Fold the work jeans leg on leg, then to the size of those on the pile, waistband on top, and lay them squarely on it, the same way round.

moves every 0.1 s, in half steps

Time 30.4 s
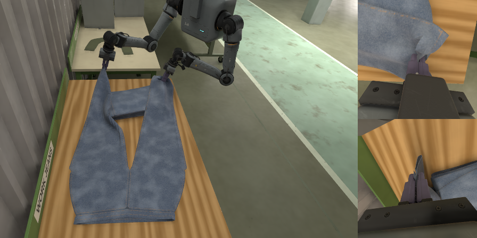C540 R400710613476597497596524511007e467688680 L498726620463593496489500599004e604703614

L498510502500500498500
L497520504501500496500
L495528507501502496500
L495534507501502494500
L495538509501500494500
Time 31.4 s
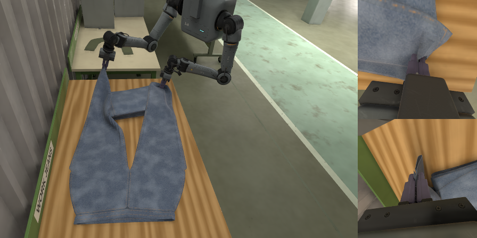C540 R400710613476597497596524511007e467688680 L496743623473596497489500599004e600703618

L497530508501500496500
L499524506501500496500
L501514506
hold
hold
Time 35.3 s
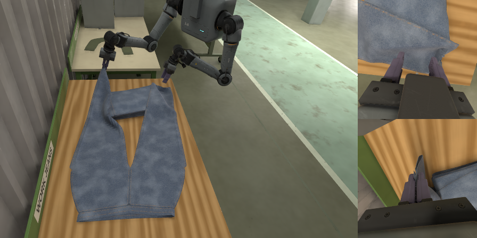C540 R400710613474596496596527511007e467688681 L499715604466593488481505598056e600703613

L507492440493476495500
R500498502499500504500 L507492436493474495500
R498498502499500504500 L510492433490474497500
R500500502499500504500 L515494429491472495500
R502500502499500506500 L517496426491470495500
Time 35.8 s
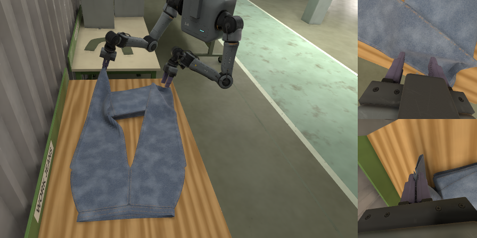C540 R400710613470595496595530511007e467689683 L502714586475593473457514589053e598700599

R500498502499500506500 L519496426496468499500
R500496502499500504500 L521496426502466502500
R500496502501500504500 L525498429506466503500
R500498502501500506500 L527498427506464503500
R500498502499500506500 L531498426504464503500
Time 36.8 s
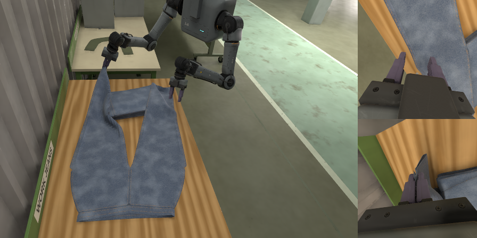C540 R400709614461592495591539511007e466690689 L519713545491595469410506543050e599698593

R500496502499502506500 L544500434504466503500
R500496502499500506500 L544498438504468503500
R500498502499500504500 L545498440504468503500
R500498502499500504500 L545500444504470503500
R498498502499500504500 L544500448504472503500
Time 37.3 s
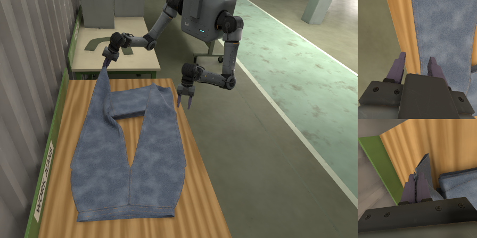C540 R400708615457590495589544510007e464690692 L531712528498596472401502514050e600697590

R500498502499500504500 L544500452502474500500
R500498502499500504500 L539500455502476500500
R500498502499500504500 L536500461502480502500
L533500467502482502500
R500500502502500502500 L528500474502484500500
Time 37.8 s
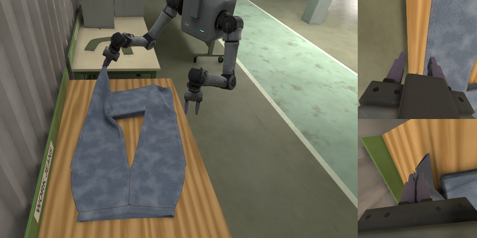C540 R400708615454589495588546510007e464690694 L542712517502596474400500494050e600696588

L516498484
L505500495500498500500
R500498502
hold
hold
hold
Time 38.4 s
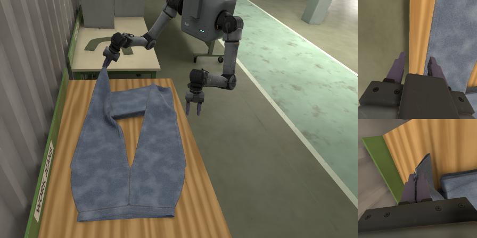C540 R400708615453588495588547510007e463689694 L543712516502597474400500492050e600696587

R500500500 L500500500
R500500498 L500500498
hold
R500498500
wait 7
B500501499
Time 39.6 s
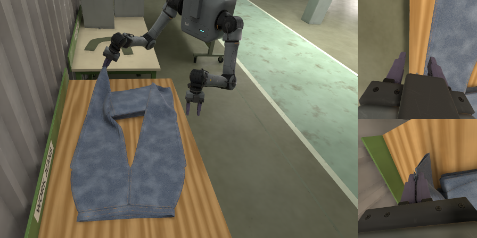C540 R400708615453588495588547510007e463689694 L543712516502597474400500492050e600696587

R498500498500498500500 B501502498
B501503497
R501498496 B501503496
R500498498 B500503496
R498500498500498502500 B500504496
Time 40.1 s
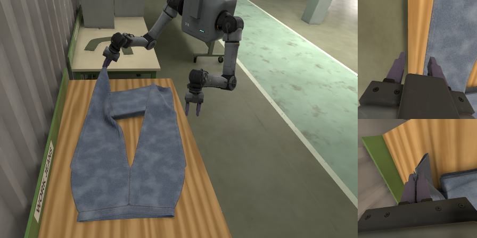C540 R400708614454588495588547510007e464689693 L542712515502597474400500493050e600696585

R499500496 B501504495
R501500494500498500500 B502505494
R499498494500496500500 B501505493
R499498494 B501506493
R501500496500496500500 B501507493
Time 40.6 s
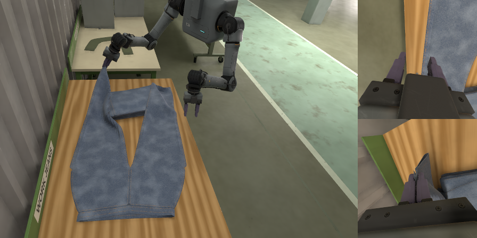C540 R400708615453588495588547510007e466689692 L540712513501597474400500495050e599696582

R499498494 B502507492
R499498492498496500500 B502507491
R499498494 B502508490
R501502494500496500500 B502509490
R501502490 B502509489
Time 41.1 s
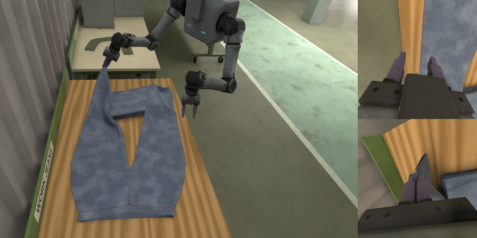C540 R400708614453588495588547510007e470689690 L537712510500597474400500499050e599696576

R499498490500496500500 B502509489
R497498491500494500500 B502510488
R499500492500494500500 B502510488
R499500490500494500500 B503511487
R499498490 B503511487
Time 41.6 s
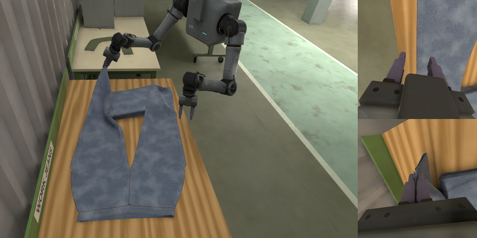C540 R400708614454588495588547510007e474689688 L532712506499597474400500503050e597696570

R498498490500496502500 B503511486
R499500490500494500500 B503512486
R499500490500492500500 B503513485
R500500486500494500500 B503513485
R498500488500494500500 B503513484
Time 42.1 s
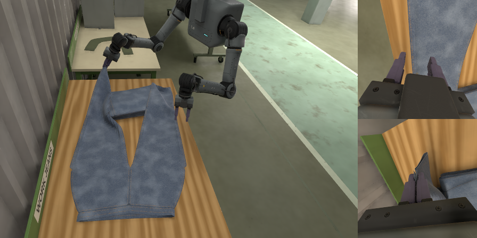C540 R400708614454588495588547510007e478689684 L526712502498597474400500509050e595696562

R498498488500494500500 B503513484
R498498488500494500500 B503513484
R500500486500492500500 B503514483
R500500488500492502500 B503515483
R500500488500494502500 B503515483
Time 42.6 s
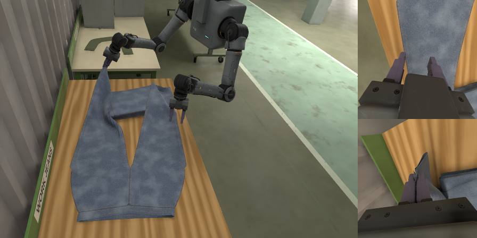C540 R400708614453588495588547510007e483688681 L519712497496597474401500515050e592696553

R498500486500494500500 B504515482
R498498486500492500500 B504515482
R498498486500492500500 B504515482
R500500486500492500500 B504515481
R500500486500492500500 B503516481
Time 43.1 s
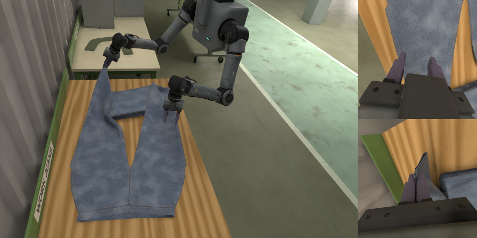C540 R401708614453588495588547511007e488688676 L511712493494597474402500522050e587696543

R498498484500492500500 B503516481
R498498484500492500500 B504516481
R498500486500492500500 B504516480
R498500486500492500500 B504517480
R500500484500492500500 B504517480
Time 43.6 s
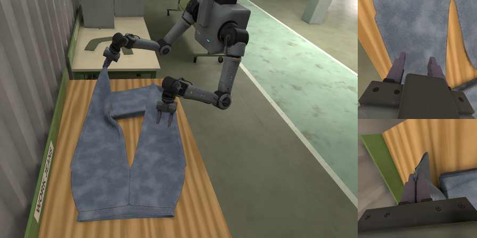C540 R401708613454588495588547511007e493687670 L503712489492597475404500529050e582696534

R498500484500492500500 B504517480
R496498485500492502500 B504517480
R498498486500492502500 B504517480
R500500484500492500500 B504517480
R498500484500492500500 B504517480
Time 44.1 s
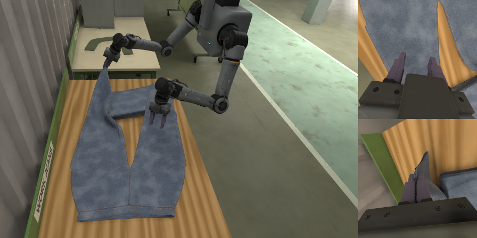C540 R401708613453588495587547511007e497686665 L494712486491597476407500536050e576696524

R498498484498492500500 B504517479
R498498484500492500500 B504517479
R500500484500492500500 B504517480
R498500484500492500500 B504516480
R498500484500492500500 B504516480
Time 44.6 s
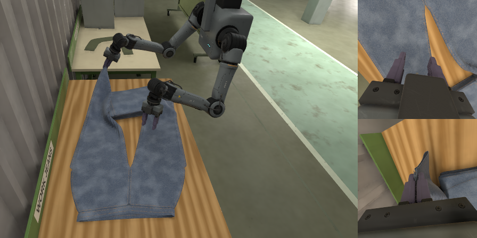C540 R401708613453588495588547511007e501685659 L484712483489597476410500544050e569696515

R498498486500492500500 B504517480
R500500486500492500500 B504517480
R500500484500492500500 B504517480
R498500486500492500500 B504516481
R496498485500492500500 B504516481
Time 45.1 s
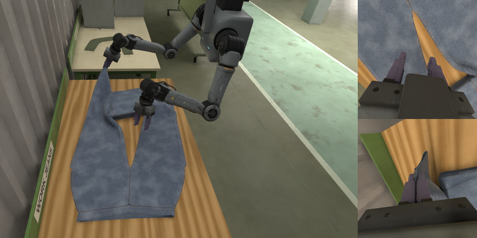C540 R401708612453588495588547511007e504685652 L474712481487597477414500551050e562696506

R498498486500492500500 B504516481
R500500484500492500500 B504516481
R500500484500492500500 B504516481
R498500486500492500500 B504516481
R498500488500494500500 B503515481
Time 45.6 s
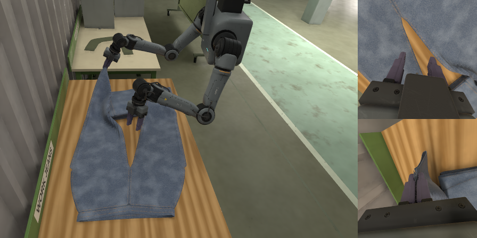C540 R401708612454588495588547511007e507684646 L465712480485597478418500557050e554696498

R500500486500494500500 B503515482
R500500486500492500500 B503515483
R498498486500492502500 B504514483
R498498486500494502500 B504514483
R499500490500494500500 B503514483
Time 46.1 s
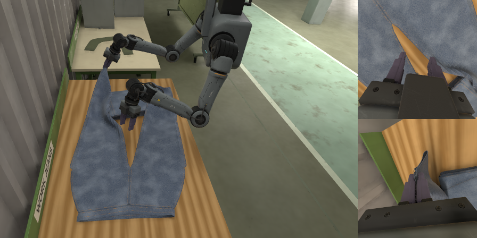C540 R401708612453588495587547511007e509683641 L456712480484597479422500562050e546696492

R500500488498494500500 B503514484
R500500486498494500500 B503513484
R498498488500494500500 B503513485
R498498490500494500500 B503512485
R500500488500494500500 B503512485
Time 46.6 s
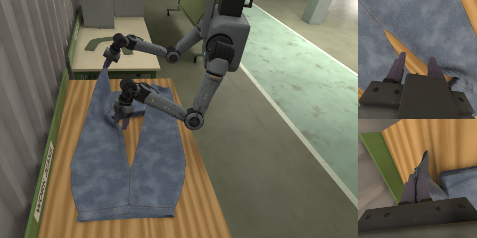C540 R401708612453588494588547510007e510683636 L449712480483597480426500567050e539696486

R499500490500494500500 B503512486
R499500490500494500500 B503512487
R499500490500494500500 B502511487
R499500492500494500500 B502510487
R499500492500496500500 B502510488
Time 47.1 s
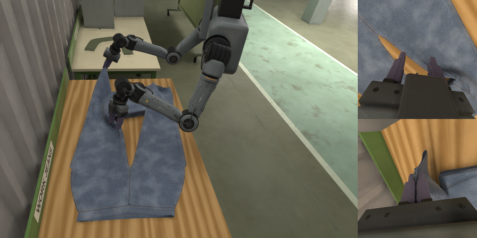C540 R401708611453588494588547511007e511682631 L442712480482597481429500571050e533696482

R499500492500496500500 B502510489
R499498490500496500500 B502509489
R499500492500496500500 B502508490
R499498494500496500500 B502508490
R499498494500496500500 B502508491
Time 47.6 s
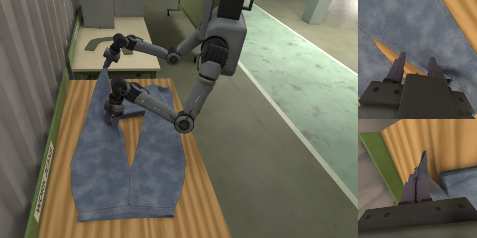C540 R401708612454588494588547511007e511682628 L437712481481597482432500574050e528696479

R499500492500496500500 B502507491
R499500494500496500500 B502507492
R501500496 B501506493
R499500494500498500500 B501506493
R501500494500498500500 B502504494
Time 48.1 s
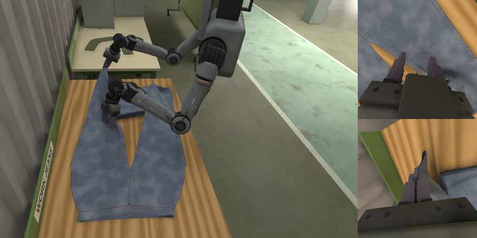C540 R401708611454588495588547511007e512682625 L433712481480597483435500576050e524696477

R498498498500498502500 B502502495
R498498500500498500500 B502501495
R502500500500498500500 B502501495
R501500496 B502500496
R498500498500498500500
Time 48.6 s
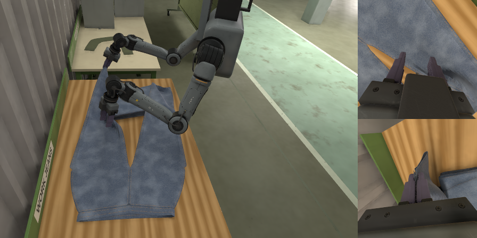C540 R401708613453588494588547511007e512682626 L430712483480597483436500577050e521696477

R500500500 B501501498
hold
hold
hold
hold
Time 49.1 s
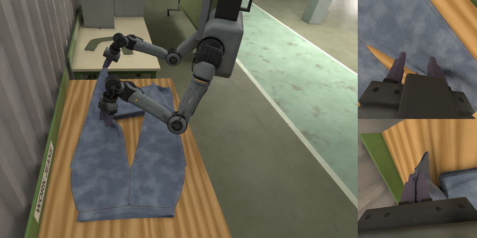C540 R401708613453588494588547511007e511681625 L430712484480597483436500577050e520696477

hold
hold
R500502500 L500502500
R500512500e500514500 L500514500e500514500
R500530500e500530500 L500530500e500530500
R502542500e500540500 L502540500e500540500
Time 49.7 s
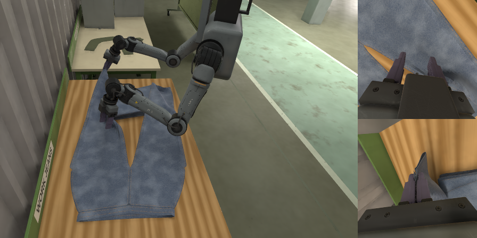C540 R401712613453588494588547511007e511685626 L430717484480597483436500577050e521699477

R500540500e500542500 L500540500e500540500
R500532500e498538498 L500534500e498536500
R500518500e498522498 L498518500e498522500
hold
R498498500
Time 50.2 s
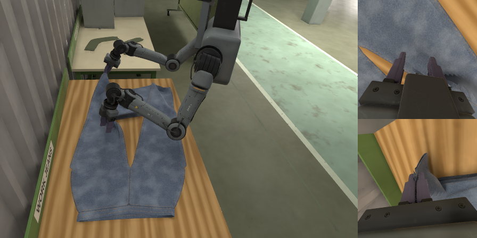C540 R401718613453588494588547511007e511692625 L430723484480596483436500577050e520706477

hold
hold
hold
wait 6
L500500498
L498500486500496500500
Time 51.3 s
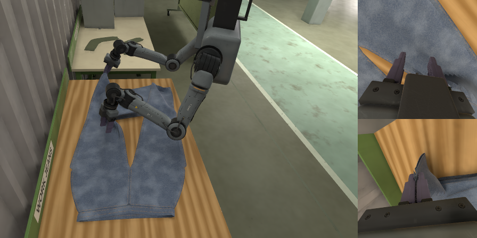C540 R401718613453588494588547511007e511692626 L430723483480597483436500577050e520706477

L496502469500490500500
L496502457500486500500
L495502451500484500500
L494502447500482500500
L492504442500482500500
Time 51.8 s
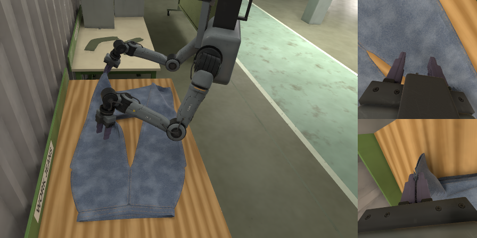C540 R401718613453588494588547511007e511692626 L428723472482597481427500568050e520705475

L491506436500480500500
L492506432500478500500
L492508428500478500500
L493510426500478500500
L493510426498476500500
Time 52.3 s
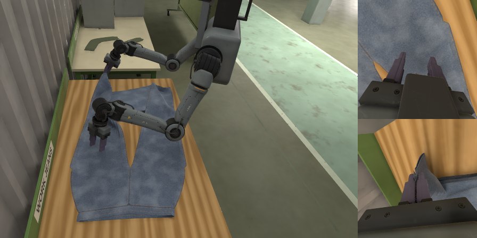C540 R401718613453588494588547511007e511692626 L426726451487597478413500550050e516703472

L493510424498474500500
L491512422500474500500
L491512422500476502500
L493512424500476502500
L493514426500476500500
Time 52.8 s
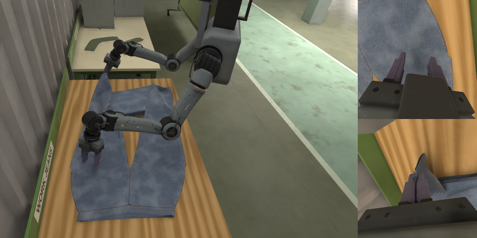C540 R401718613453588494588547511007e511692626 L424729429493597476404500527050e511698469

L493516426498476500500
L492518428498476500500
L492518432500478500500
L494518434500478500500
L493520438498480502500
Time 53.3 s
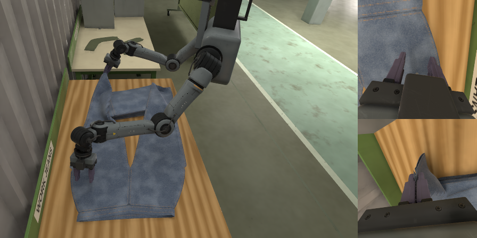C540 R401718613453588494588547511007e511692626 L422735410499597475400500506050e501691465

L494520445498482502500
L495518449500484500500
L495516453500484500497
L494514459498486500497
L495512469498490500500
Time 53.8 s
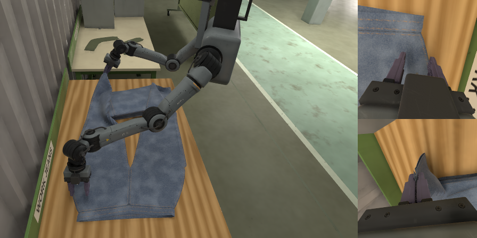C540 R401718613453588494588547511007e511692626 L421740397503597474400501491047e492681462

L499508482500494502497
hold
L500500502500500500500
L500500502
hold
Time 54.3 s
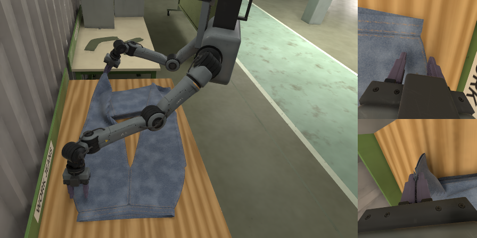C540 R401718613453588494588547511007e511692626 L421740396503597474401500489047e491679462

R500500500
hold
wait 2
R500498500 L500506500
Re497512495 L500516500e498516502
Re493522491 L500524502e500528500
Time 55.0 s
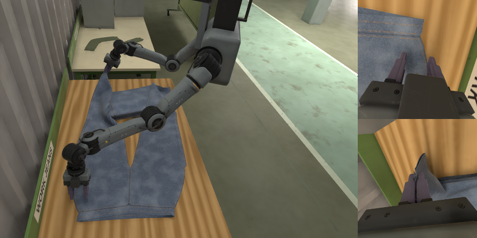C540 R401718613453588494588547511007e511693625 L421743396503597475401500489047e491680462

Re493524491 L500528502e500532500
Re493518493 L500522498e500524500
R500500500 L498516498e500518500
hold
hold
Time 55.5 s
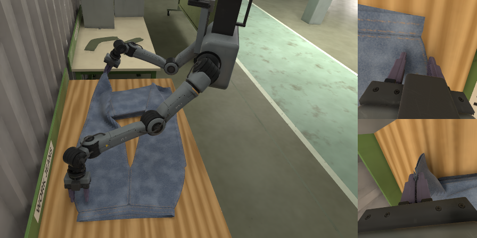C540 R401718613453588494588547511007e510698623 L421747396503597474401500489047e491686462

hold
L500502502
R500502500
hold
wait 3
L498500498500498500500
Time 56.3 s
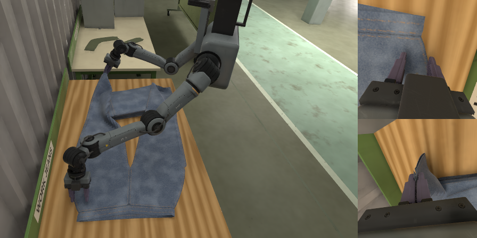C540 R401718613453588494588547511007e510698624 L421747396503597474401500489047e491686462

L495502495500496500500
L493502495500492500500
L491504495502492500500
L493508495502492500500
L497510495500490500500
